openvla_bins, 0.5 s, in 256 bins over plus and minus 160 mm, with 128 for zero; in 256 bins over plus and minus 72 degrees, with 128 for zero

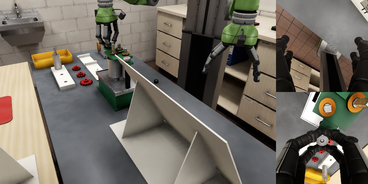R -127 -208 889, 1 85 52, -49 46 -74, 0, tips 19 -5 145, 18 7 146, -18 6 146, -18 -6 146. L 290 -65 650, 1 85 52, -93 -19 33, 126, tips 18 74 147, 18 -74 147, -18 -74 147, -18 74 147. Base. Camera 1345, -1 -85 -52

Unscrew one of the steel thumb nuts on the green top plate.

128 128 128 127 40 74 0 128 128 128 128 128 128 128 128 128 128 128 128 128 128 128 128 128 128 255 128 128 128 128 128 128 128 128 128 128 128 128 128 128 128
